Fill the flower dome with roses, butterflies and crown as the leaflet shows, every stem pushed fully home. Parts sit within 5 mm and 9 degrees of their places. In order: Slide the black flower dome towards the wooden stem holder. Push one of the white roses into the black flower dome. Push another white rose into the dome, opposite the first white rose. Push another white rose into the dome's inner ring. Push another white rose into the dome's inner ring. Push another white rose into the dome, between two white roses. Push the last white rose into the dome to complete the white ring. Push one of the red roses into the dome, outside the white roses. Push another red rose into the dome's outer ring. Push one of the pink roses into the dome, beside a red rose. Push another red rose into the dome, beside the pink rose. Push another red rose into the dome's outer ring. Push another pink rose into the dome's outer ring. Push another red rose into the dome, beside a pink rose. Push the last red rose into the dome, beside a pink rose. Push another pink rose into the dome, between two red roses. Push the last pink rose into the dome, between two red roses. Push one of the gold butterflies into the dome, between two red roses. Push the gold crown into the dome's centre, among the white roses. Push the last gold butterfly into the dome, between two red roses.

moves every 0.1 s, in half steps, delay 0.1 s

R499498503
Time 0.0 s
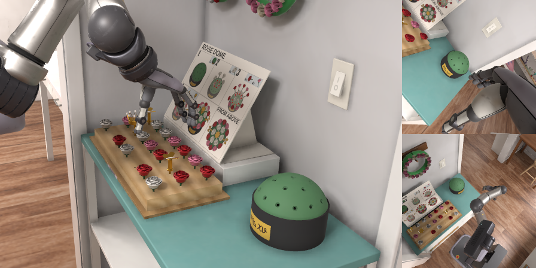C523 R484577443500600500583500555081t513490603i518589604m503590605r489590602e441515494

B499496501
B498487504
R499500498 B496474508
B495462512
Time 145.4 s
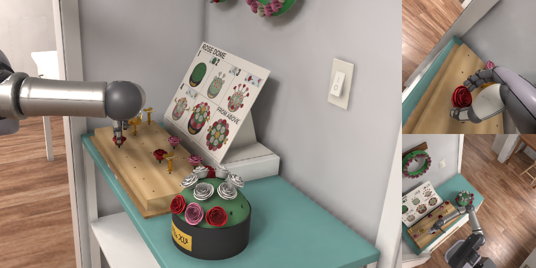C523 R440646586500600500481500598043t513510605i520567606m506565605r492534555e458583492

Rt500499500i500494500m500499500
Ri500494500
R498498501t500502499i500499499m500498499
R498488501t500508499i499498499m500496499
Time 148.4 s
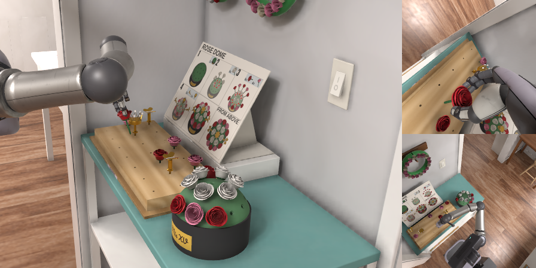C523 R449616558531594485467526591036t513513604i520561605m505561605r492536547e453567473

R543508366472480468500
R545512367471482471500
R546516369471484471500
R549520370468484470500
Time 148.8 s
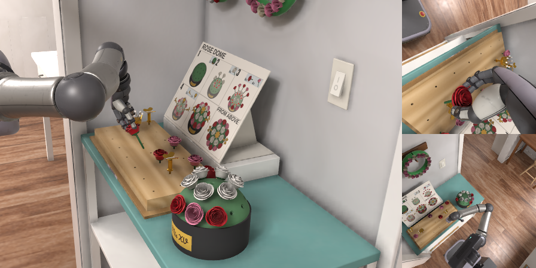C523 R458617533551582475464547581035t513513604i520561605m505562605r491536547e445569455

R552526373466484470500
R560534381466486470500
R563542395468488474500
R563544421475490480500
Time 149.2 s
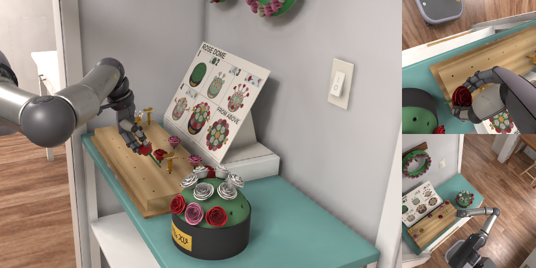C523 R467621513566568468466565568035t513513604i520561605m505562605r491536547e433576441

R554542448484494487500
R537528474
hold
R504504498497500499500
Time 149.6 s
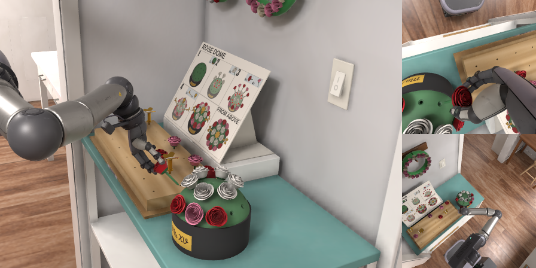C523 R477628501573558463470575559035t513513604i520561605m505562605r491536547e428581437

R498500501t499511498
hold
hold
R502502499
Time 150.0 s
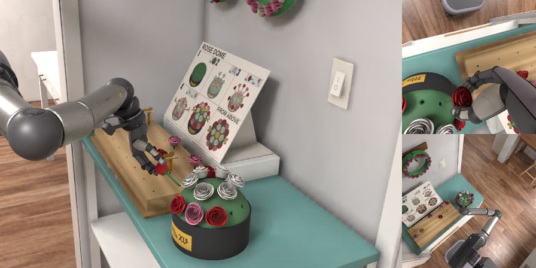C523 R477628501573557463470576558035t512513604i520561605m505562605r491536547e429581437

R506504498
R509506494
R509506496
R509506496
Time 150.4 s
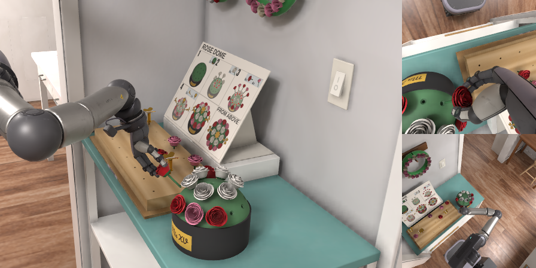C523 R478629500573557463470576558035t512513604i520561605m505562605r491536547e428581437

R507506497
R507506497
R507508497
R509508496
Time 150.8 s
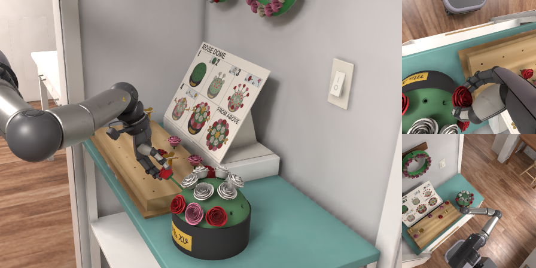C523 R480630499573557463470576558035t512513604i520561605m505562605r491536547e428581437

R509508496
R509506496
R507506497
R508506499
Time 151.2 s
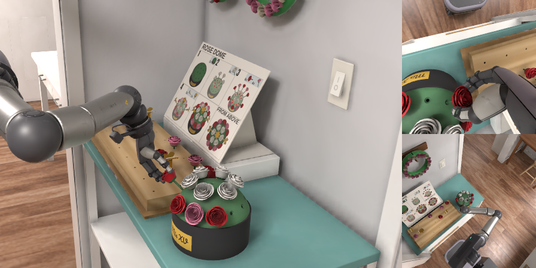C523 R482632498573557463470576558035t512513604i520561605m505562605r491536547e428581437

R509506496
R509506496
R509506496
R508506499
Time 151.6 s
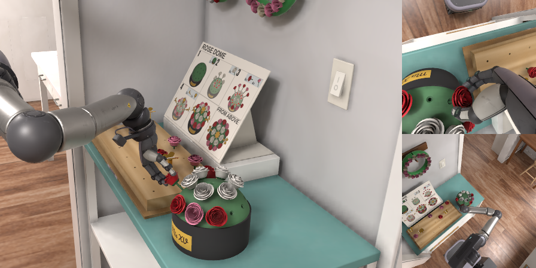C523 R483633497573557463470576558035t512513604i520561605m505562605r491536547e428582437

R508506499
R509508496
R509508496
R509508496
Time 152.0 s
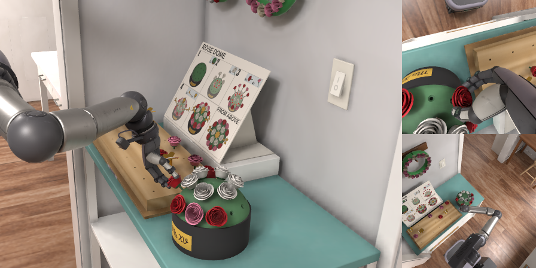C523 R486635497573557463470576558035t512513604i520561605m505562605r491536547e428582437

R507506497
R507506497
R507506497t501511499
R506504498
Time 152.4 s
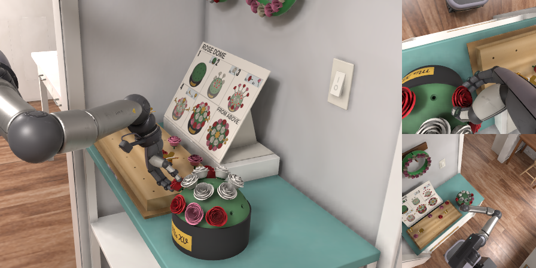C523 R487636496573557463470576558035t512513604i520561605m505562605r491536547e429582437

hold
R502502499
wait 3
R504502500t500505500i500498500m500497500
Rt500499500i500501500m500501500
Rt500498500i500502500m500502500
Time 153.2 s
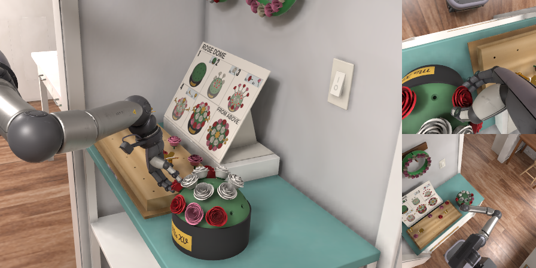C523 R488637496573557463470576558036t512512604i520561605m505562605r491536547e429582437

Rt500497500i500503500m500503500
R499498503t500496500i500504500m500504500
R480484510t500492500i500511500m500510500r500499503
R462466524503502501500t500492500i500512500m500512500r501498505
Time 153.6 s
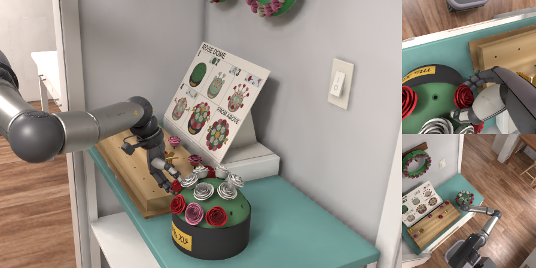C523 R488637495573557463470576558042t512509604i520564605m505565605r491536547e429582437

R453448543513508506500t501495500r501498506
R455436566526514511500i500505500r500499505
R472432585537522517500i500502500r500500504
R490434599542526520500e540470534
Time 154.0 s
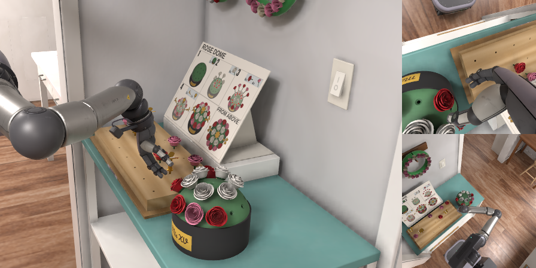C523 R480628504569564465471568567061t513502604i520576605m505576605r492534553e429580438

R508438605546532522500e546470544
R514442604544534523500e546470550
R516448593542534524500e541478548
R513456579538532524500e530482537
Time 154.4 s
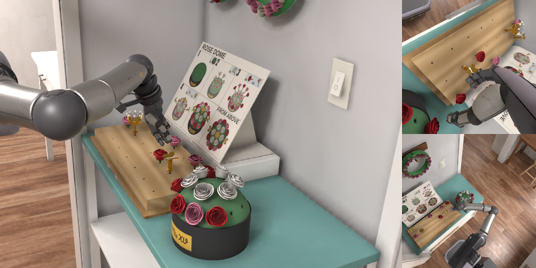C523 R481617522552581473479543588062t513502604i520577605m505577605r492534555e437575445

R507474549526524517500
R503488523
R500496506
hold
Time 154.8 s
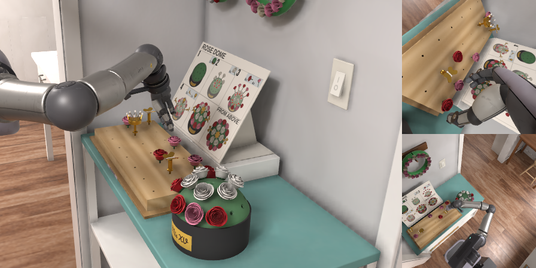C523 R482613531541589479488528595062t513502604i520577605m505577605r492534555e441572450

hold
hold
B499494505
B498485513
B497474523
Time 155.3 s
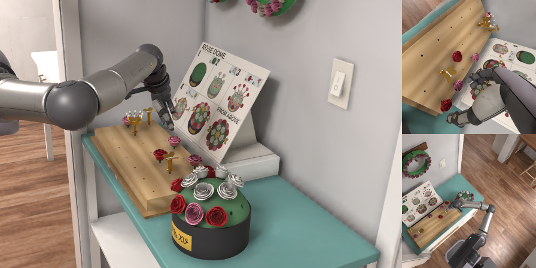C523 R482613531541589479487528595062t513502604i520577605m505577605r492534555e442572450

B497464532
B496454540
B495447546
B495441552
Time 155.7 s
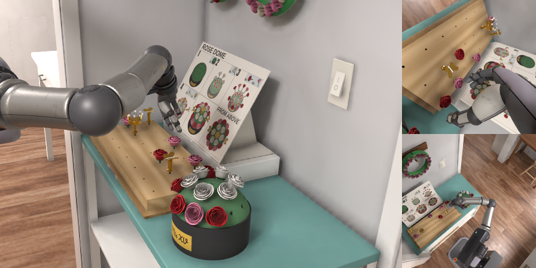C523 R486613529543589483478528593062t513502604i520577605m505577605r492534555e454572444

B496437556
B496435558
B495434558
B495435557
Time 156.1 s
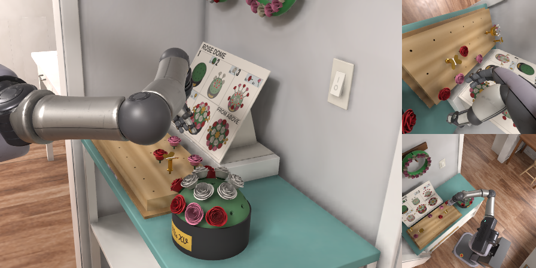C523 R496613525545589492461528588062t513502604i520577605m505577605r492534555e476572437

B495439554
B496444550
B496451544
B496459537
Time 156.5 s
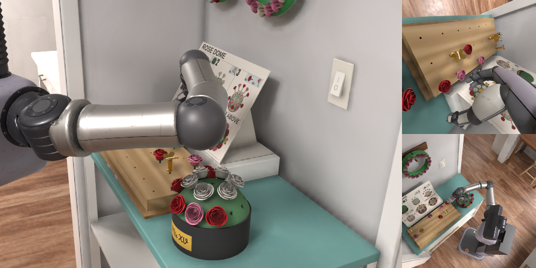C523 R504613523546589499447528580062t513502604i520577605m505577605r492534555e499572434

B497468528
B498478519
B499489510
hold
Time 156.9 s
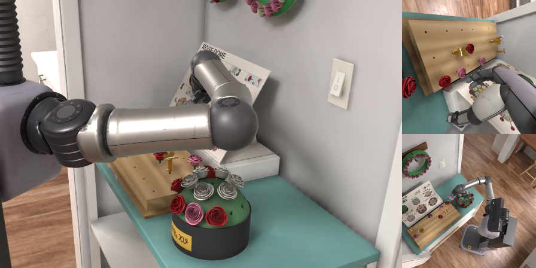C523 R508613523546589503441528576062t513502604i520577605m505577605r492534555e512572434

hold
hold
hold
R501500502501502502500
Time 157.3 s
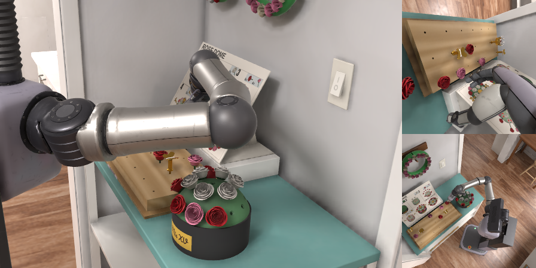C523 R507613524546589503441528576062t513502604i520577605m505577605r492534555e513572434

R495506519505512511500
R487516542509524522500
R481528564511532532500
R478536580511536537500
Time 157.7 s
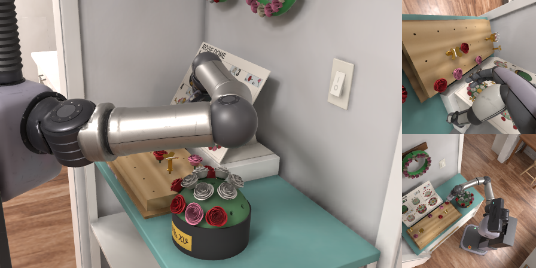C523 R506615528538592502447520582062t513502604i520577605m505577605r492534555e513572436

R478544591509538539500
R477550593507540538500
R477560587506540536500
R480568573503538535500e496528560
